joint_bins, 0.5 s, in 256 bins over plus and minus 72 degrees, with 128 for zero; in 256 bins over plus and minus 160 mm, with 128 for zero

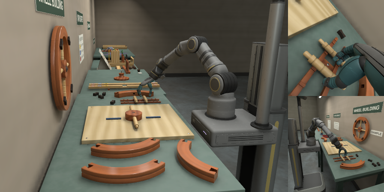R joints 70 43 8 79 39 48 -89, 371 -424 47, 0 0 -100, 100 0 0, 45, tips 13 10 104, 18 68 105, 4 68 105. Torso joints 524. Base. Camera 600 1163 463, -13 -96 -26, -99 13 1

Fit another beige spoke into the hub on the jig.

129 131 130 129 129 125 124 110 128 133 128 128 123 128 127 124 129 128 128 128 128
